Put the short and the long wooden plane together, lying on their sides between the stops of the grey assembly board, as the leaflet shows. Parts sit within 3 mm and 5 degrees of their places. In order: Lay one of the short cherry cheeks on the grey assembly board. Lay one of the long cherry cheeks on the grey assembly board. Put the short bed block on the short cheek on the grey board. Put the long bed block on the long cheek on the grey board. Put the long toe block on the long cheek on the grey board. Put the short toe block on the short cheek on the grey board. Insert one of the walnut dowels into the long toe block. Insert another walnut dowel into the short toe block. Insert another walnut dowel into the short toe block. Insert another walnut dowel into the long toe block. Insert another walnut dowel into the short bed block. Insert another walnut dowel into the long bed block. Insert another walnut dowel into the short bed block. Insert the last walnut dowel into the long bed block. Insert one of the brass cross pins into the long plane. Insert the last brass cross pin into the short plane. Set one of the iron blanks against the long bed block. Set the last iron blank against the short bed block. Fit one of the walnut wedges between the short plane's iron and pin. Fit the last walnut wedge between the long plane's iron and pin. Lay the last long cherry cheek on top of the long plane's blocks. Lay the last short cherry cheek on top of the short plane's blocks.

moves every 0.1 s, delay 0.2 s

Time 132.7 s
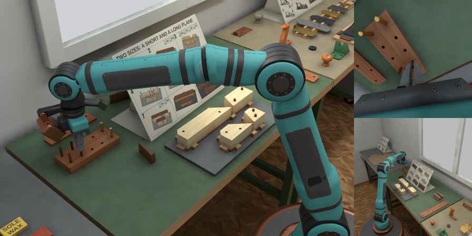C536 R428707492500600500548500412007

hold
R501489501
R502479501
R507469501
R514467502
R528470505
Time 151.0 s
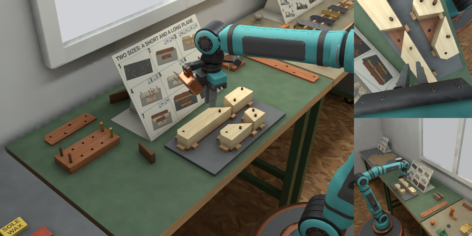C536 R522694530502600499548499412018

R442496473
R442496472
R442496472
R442496472
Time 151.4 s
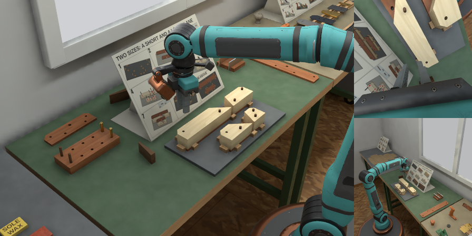C536 R500693520502600500548499412026

R441495473500500502500
R441495473
R442495473
R442496473
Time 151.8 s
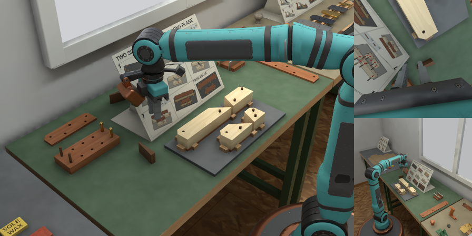C536 R478691510501600500548500412026

R442496473
R441496473
R441496473
R442496473
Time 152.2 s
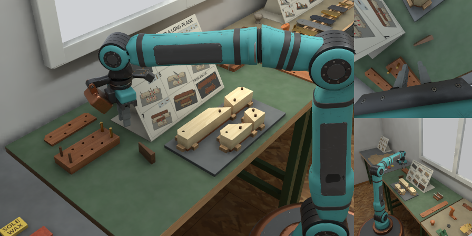C536 R456690500501600500548500412026

R442497474
R443499474500500501500
R449505477
R458512480
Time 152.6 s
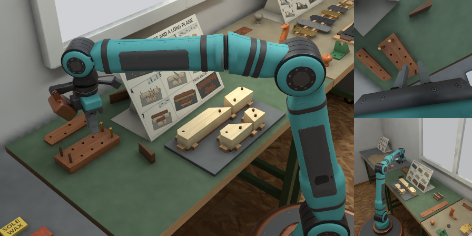C536 R434689490501600500548500412026

R473517488
R487518493
R497512499
hold
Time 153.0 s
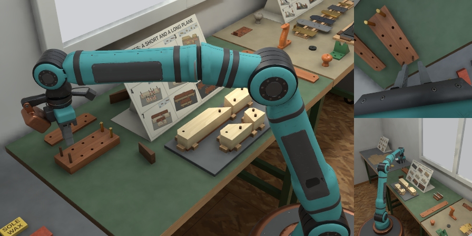C536 R422695484500600500548500412026

hold
hold
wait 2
R501504500
R501510500
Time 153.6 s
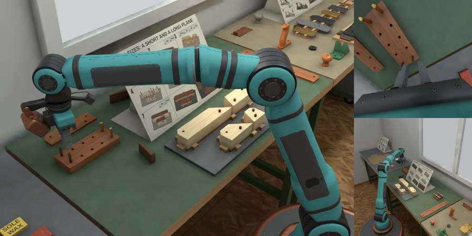C536 R422697484500600500548500412026

R501516500
R501518501
R501516501
R501513501
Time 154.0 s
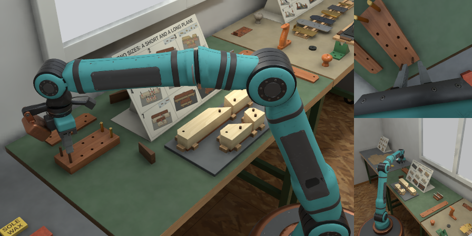C536 R421702484500600500548500412026

R502508500
R501504500
R501501500
hold
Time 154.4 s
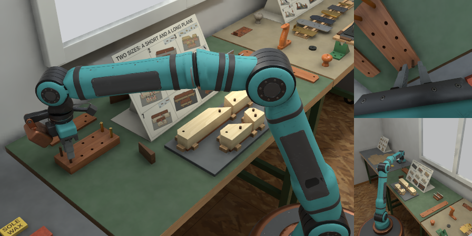C536 R422706484500600500548500412026

R501499500500500500474
hold
hold
hold
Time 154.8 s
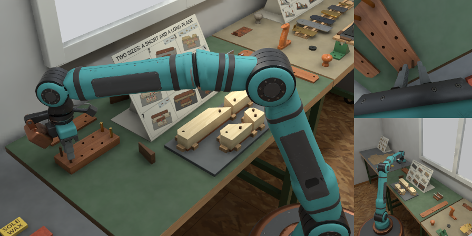C536 R421706484500600500548500412007

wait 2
R501490501
R502480501
R506470502
R513467503
